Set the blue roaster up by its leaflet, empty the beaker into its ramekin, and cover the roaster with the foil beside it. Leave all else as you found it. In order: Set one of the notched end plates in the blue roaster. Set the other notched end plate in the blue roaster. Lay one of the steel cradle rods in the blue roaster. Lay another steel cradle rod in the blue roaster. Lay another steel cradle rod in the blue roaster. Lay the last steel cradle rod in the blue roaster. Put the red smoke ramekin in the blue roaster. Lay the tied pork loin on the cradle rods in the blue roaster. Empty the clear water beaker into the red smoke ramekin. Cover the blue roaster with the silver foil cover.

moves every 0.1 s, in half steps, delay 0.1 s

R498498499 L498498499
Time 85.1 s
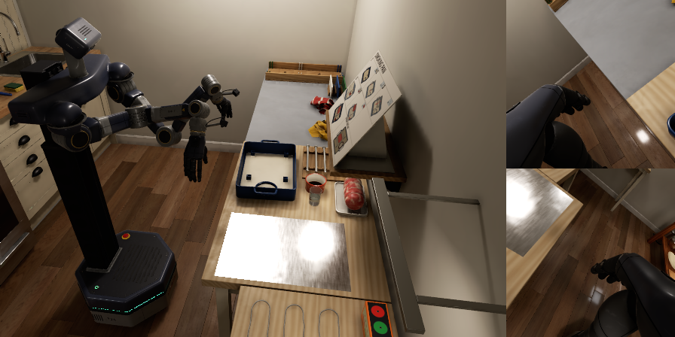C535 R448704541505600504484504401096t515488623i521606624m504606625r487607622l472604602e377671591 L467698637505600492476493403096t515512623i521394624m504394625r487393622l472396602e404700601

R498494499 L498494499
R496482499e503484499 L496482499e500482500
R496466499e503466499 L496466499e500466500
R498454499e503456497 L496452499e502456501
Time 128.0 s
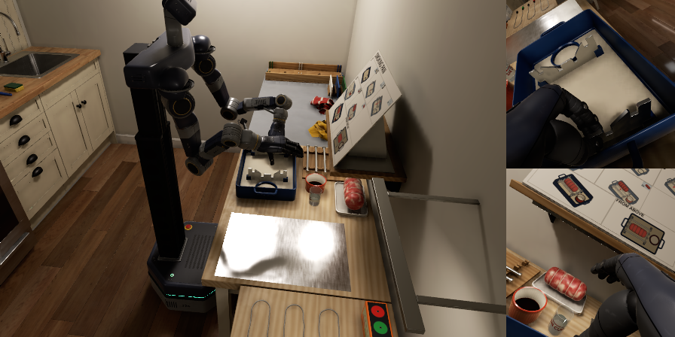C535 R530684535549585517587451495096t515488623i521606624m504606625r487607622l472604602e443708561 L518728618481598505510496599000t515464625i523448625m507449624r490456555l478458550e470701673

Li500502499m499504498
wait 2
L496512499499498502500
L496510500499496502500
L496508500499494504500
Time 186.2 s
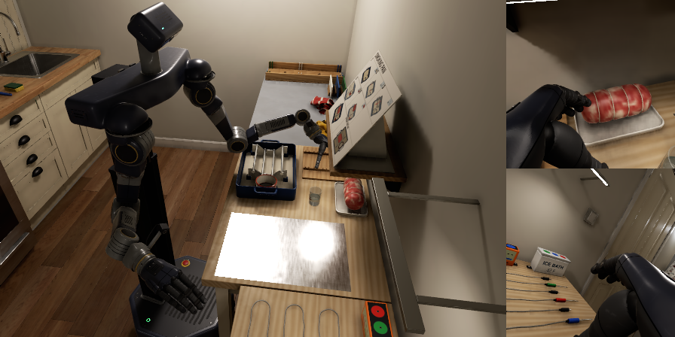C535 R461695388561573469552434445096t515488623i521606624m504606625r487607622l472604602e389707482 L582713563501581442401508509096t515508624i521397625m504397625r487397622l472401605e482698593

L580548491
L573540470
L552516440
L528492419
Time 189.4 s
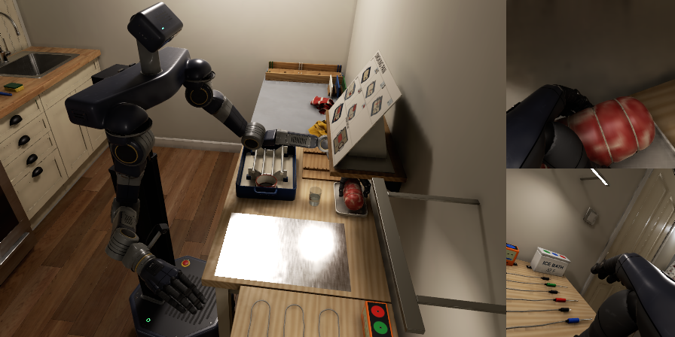C535 R461695388561573469551434445096t515488623i521606624m504606625r487607622l472604602e389707482 L602729536504590457401509511082t516503624i521407625m504405625r488405621l472396602e499688582

Li500505500m500505500r500505500
Li500505500m500505500r500505500
Li500505500m500505500r500505500
Li499500500m500505500r500505500
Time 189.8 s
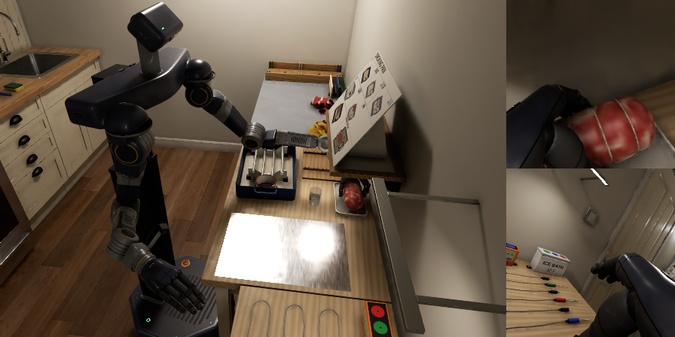C535 R461695388561573469552434445096t515488623i521606624m504606625r487607622l472604602e389707482 L602729536504590457401509511077t516504624i521412625m504412625r488412621l472396602e499688582

Li500499500m500501500r500505500
Lt500487502i500506500m500502500
Lt500475501i500512500m500505499l500501501
Lt501466499i500516499m500508499r500504500
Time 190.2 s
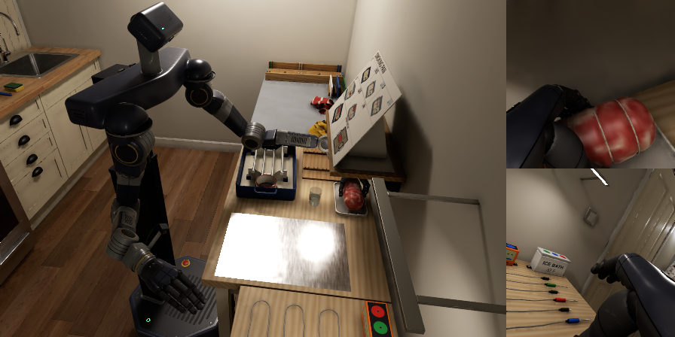C535 R461695388561573469551434445096t515488623i521606624m504606625r487607622l472604602e389706482 L602729536504590457401509511075t516504624i521413625m504414625r487416621l472396602e499688582

hold
Li499517499m500509499r500505500
Lt500472499
Lr500505500
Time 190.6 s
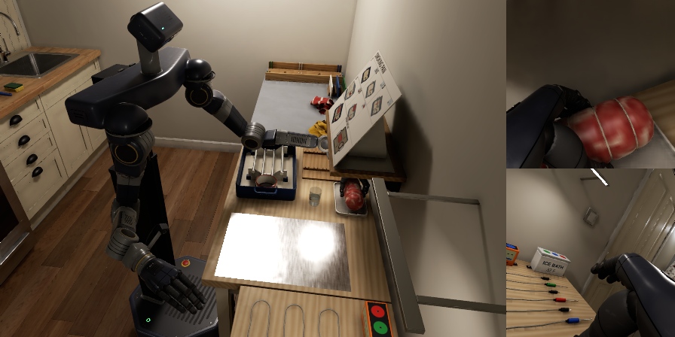C535 R461695388561573469552434445096t515488623i521606624m504606625r487607622l472604602e389707482 L602729536504590457401509511069t516498625i521414625m504415625r487416622l472397603e499688582

L497494501r501505499
L496478505
L489462511
L467456531
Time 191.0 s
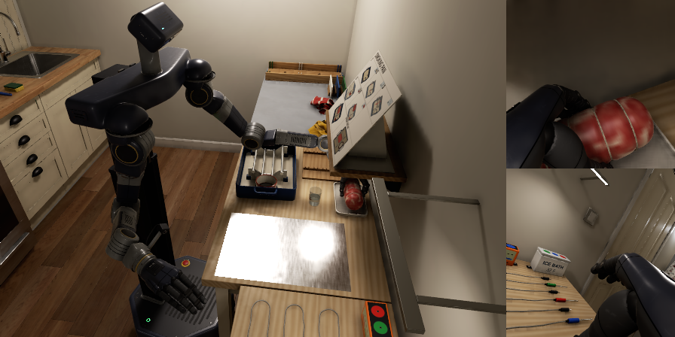C535 R461696388561573469552434445096t515488623i521606624m504606625r487607622l472604602e389707482 L602729536503590457401509511068t515498625i520415626m504415625r487417621l472397603e499688582

L441460555
L425466568
L422470573
L422474573
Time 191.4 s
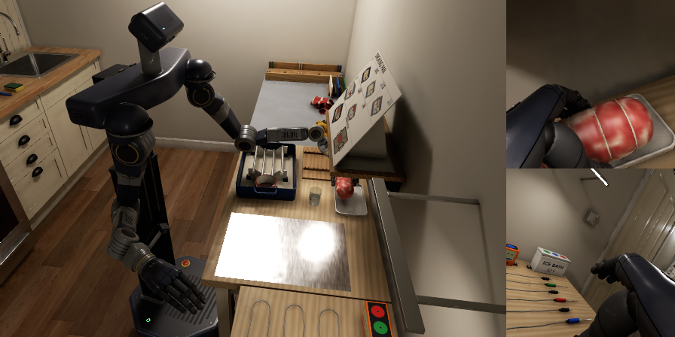C535 R461695388561573469552434445096t515488623i521606624m504606625r487607622l472604602e389706482 L591721546504590457401510511068t515498625i520415626m504415625r487417621l472397603e489696588

L422474573
L420474573
L420474573
L420474573e449516506
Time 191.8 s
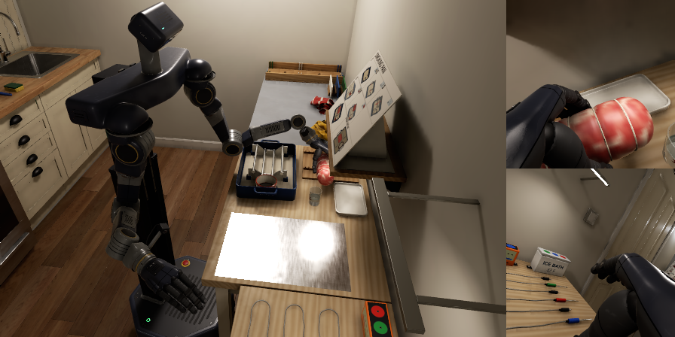C535 R461695388561573469552434445096t515488623i521606624m504606625r487607622l472604602e389707482 L574717563504590457401510511068t515498625i520415626m504415625r487417621l472397603e474703590

L420474573e452514503
L415472567e456514497
L412470559e460512492
L407466549e461510485
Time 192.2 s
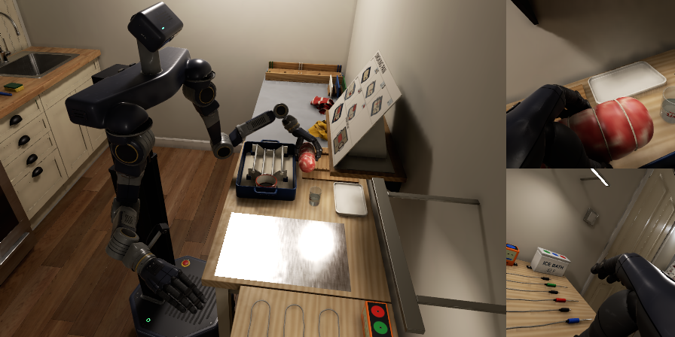C535 R461695388561573469552434445096t515488623i521606624m504606625r487607622l472604602e389707482 L556712578505590457401510511068t515498625i520415626m504415625r487417621l472397603e463707590

L402466540e462510482
L399474537
L399488537
L408508536
